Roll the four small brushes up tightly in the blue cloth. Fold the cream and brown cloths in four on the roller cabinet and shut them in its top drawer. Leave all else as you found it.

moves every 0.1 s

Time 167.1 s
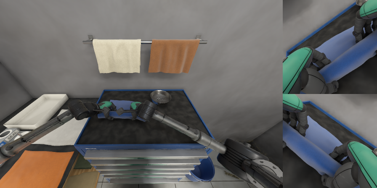C538 R488614342479597509483487598023t515530624i521569625m504568625r487564622l472565610e578589278 L456613342520598508482512402023t515471624i521432625m504433625r487436622l473436609e385576251 E500536

Ri499494499 Lt500493498i500506499m500502500r500502500l500501500
Lt500492498
Rm500498500
Rt501506499 Lr500502499
Lm500502499
Rt501507499m500498499r500498499
Ri500494499l500499500
R500500500499500499500m500497499 L500500500499500500500
R500500501495500499500 L500499501495500500500
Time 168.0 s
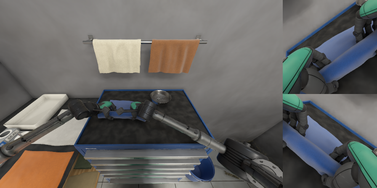C538 R488614342480598508483488598023t515530624i521568626m504567625r487563622l472564610e578588278 L456613342520598507482511402023t515471624i521433625m504434625r487438622l473437609e385576251 E500536

R500499502492500500500 L500499502492500500500
R501499504490500500500t500508498i500494499r500498500 L500499504490500500500
R501500504489500500500l500499500 L500499504489500500500
R501500504489500499500 L499499503489500500500
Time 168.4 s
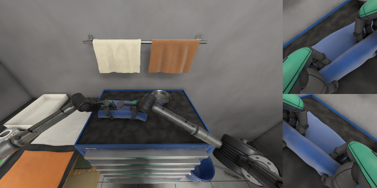C538 R488614343479598494482502598022t515530624i521567626m504566625r487562622l472563610e576587281 L457613343520598493482497402022t515471624i521433625m504435625r487438622l473437609e387576256 E500536

R501499503489500499500 L499499503489499500500
R501499503489500499500 L499499503490499500500
R501499504489500500500 L500498503490500500500
R501499504489501500500i499494498e493492509 L500498503489500500500
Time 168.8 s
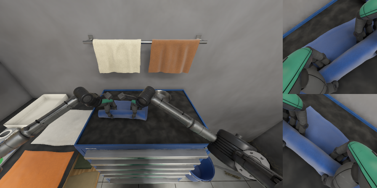C538 R488613343480596479482518597021t515531624i521567626m504566625r487562622l472563610e572585284 L456613343521596479482483403022t516471624i521433625m504435625r487438622l473437609e391577262 E500536

R501499503490501500500 L500498503489500500500
R501499503490500499500m500498500 L499499503489500500500
R501499503489500500500i500495499 L499499503490500500500l500501500
R501499504489500500500 L499499504490500500500
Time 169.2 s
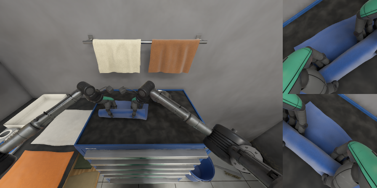C538 R488612344480591465483532593019t515531624i521566625m504565625r487561622l472563610e569582287 L456612344521591465483468407022t516471624i521433625m504435624r487438621l473437609e395577268 E500536

R500500503489500500500 L500499503490500500500r500501500
R500500503489500499500r500499500 L500499503489500500500
R501499503489500499500 L500498503489500500500
R501499503490500500500 L500498503489501500500
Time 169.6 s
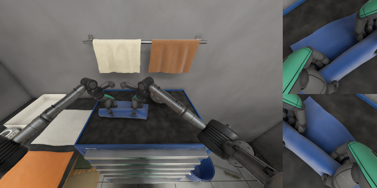C538 R488612345480585451483546587018t515532624i521566625m504565625r487561622l472563610e564579290 L457612345521585451483454413022t516471624i521433625m504435624r487439622l473437609e399576274 E500536

R501499503490500500500 L500499503490501501500
R500499503489500500500 L499499503490500501500
R500499503490500500500t500505499 L500499503490500500500i500506499m500501500
R500500501494500500500i500495499
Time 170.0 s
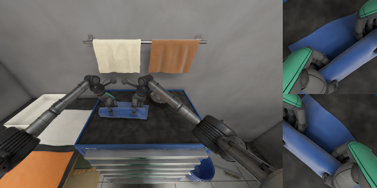C538 R488612345480577440483558580016t516533623i521566625m504564625r487561622l472563610e559576292 L456611345521577440482442420020t516470624i521433626m504436624r487439622l473438609e404574280 E500536

L500500500498500500500r500501500
Rm500499500l500499500
R500499500500500500500r500499500 Lt500493498m500501500
L500499500
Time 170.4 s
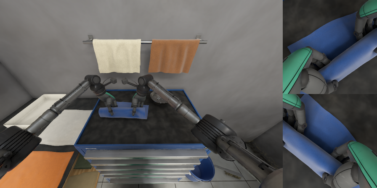C538 R488612345480577439483558579016t516534623i521566625m504564625r487560622l472562610e558576293 L456611345521577439483442420020t516470624i521433626m504436624r487439622l473438609e405574280 E500536

Rt500505499i499494499
hold
hold
hold
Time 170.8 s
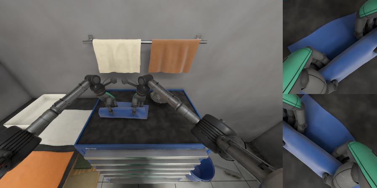C538 R488612345480577439483558579016t516534623i521566626m504564625r487560622l472562610e558576293 L456611345521577439483442420019t516469623i521433626m504436625r487440622l473438609e405574280 E500536

Rt500506499i500494499m500498500r500499500l500499500
hold
Rm500498499r500498500
Ri500493498l501499500
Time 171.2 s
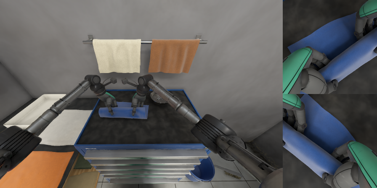C538 R488612345480577439483558579016t516533624i521566626m504563625r487560622l472561609e558576293 L456611345521577439483442420019t516469623i521433626m504436625r487440622l473438609e405574280 E500536

Rt500505499i500494499
Rt500504499m500499500
Rt500503499i500495499
hold
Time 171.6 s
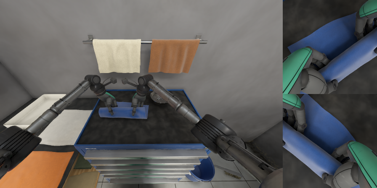C538 R488612345480577439483558579016t516532624i521565626m504563625r487559622l473560609e558576293 L456611345521577439483442420019t516469623i521434626m504436625r487440622l473438609e405574280 E500536

Rt499503500i500496499r500498499 Ll500501500
Rt499502500i500497499
hold
Rl500499500
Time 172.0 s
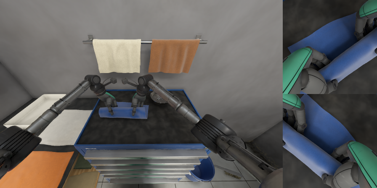C538 R488612345480577439483558579017t516531625i521565626m504563625r487559622l473560609e558576293 L456611345521577439483442420018t516468623i521434626m504436625r487440622l473438609e405574280 E500536

hold
Rt499502499 Lt500497500i499504499m500499500r500499500l500498500
L500499500501500500500t499506501i500496500m500492501r500490501l499489501
L500499500502500500500t499517501i500487500m500486501r500484500l499483501
L500499500503500500500t499520501i500485500m500486501r500480500l500484500
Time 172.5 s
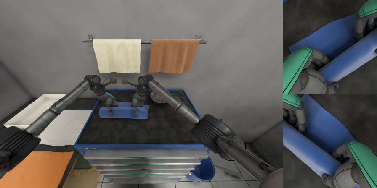C538 R488612345480577439483558579017t515531624i521565626m504563625r487558622l473559609e558576293 L456611346521578441483443419036t515478624i521426626m504428625r487429622l472425610e405574280 E500536

Rt500504499i500496499 L500499500503500500500i500488499m500487500r500485499l501488499
Rt500505499 L500500500503500500500i500495500m500489500r500487500l501492499
Rm500499500 L499501501502500500500i500499500m500491500r500489500
L499501501502500500500m499492500r500491500
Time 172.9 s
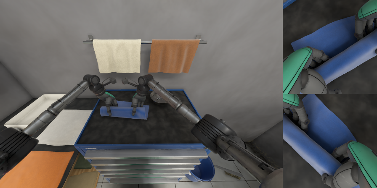C538 R488612346480577439483558579017t516532624i521565626m504562625r487558622l473559609e558576293 L456610346520580444483447417056t514489625i521418626m504418625r488419621l473415609e404574279 E500536

L500502501502500500500r500491500
L500502501502500500500
Rt499504499 L500502501502500500500
Rt499503500 L500502500502500500500r499494500
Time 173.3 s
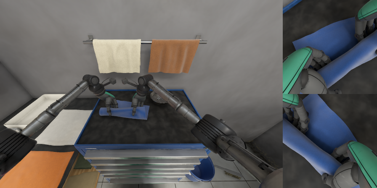C538 R488612346480577439483558579016t516532624i521564626m504562625r487558622l473559609e558576293 L456610347520583447483450415058t514489625i521418626m504415625r488416621l473415609e403574279 E500536

R500500500t499502500 L500501500502500499500m500498501r499495501
Ri500497500 L499501501502500499500m500499501r499496501
L499501501503501500500r499497501e494498496
L500501500505501500500m500501500
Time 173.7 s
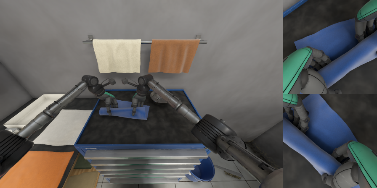C538 R488611345480577439483558579016t516532625i521565626m504562625r487558622l473559609e558576293 L456610347520585451482454413058t514489625i521418626m504415626r488415622l473415609e401574277 E500536

Rr501499500l500499500 L500500499507500500500r499498500
L500500498509500500500m500501500r499499500
L500500498510500500500m500502500
Rr500499500 L500499498511500499500r500501500
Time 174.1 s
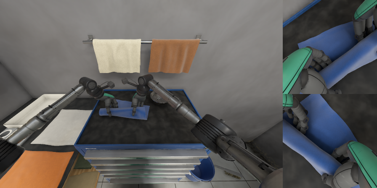C538 R489611345480577439483558579016t515532625i521565626m504562625r488557622l473558609e558576293 L456610347520590462482465408057t514489625i521418626m504416625r487414622l473415609e398575273 E500536

L500499498511500499500r501502500
L500499498511500500500m500501500r501503500
L500500497512500500500
L500500497513499500500
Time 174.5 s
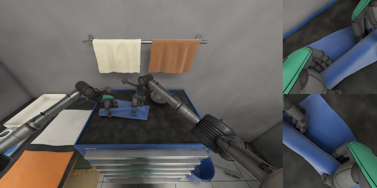C538 R489611345480577439483558579016t515532625i521564626m504562625r488557622l473558609e558576293 L456610346520595478482481403056t514489625i521418626m504417625r488417622l473415609e393575267 E500536

L500500496515499499500
L500500496516500499500
L500501495516500500500
L500501495516500500500
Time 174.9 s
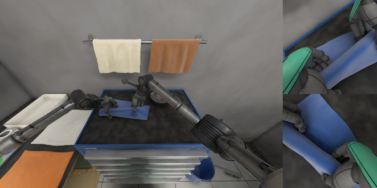C538 R489611345480577439483558579016t515532625i521564626m504562625r488557622l473558609e558576293 L456610346520598499483503402056t514489625i521418626m504418625r488417622l473415609e388575259 E500536

L500501495516500500500
L500501496516500500500
L500501496516500500500
L500501496516500499500
